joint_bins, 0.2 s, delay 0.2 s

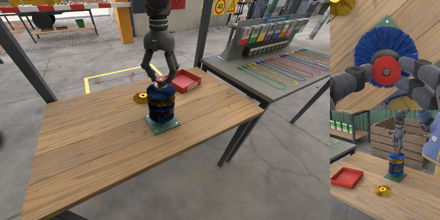R joints 153 11 -135 115 -39 45 -61, 628 -3 260, 0 0 -100, -33 -94 0, 31, tips 0 -27 176, 15 28 178, -15 24 177. Torso joints 463. Camera 137 -5 535, 73 -3 -68, -4 -100 0

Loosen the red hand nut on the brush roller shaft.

133 122 119 128 142 130 55 27 128 128 128 128 128 128 128 128 128 128
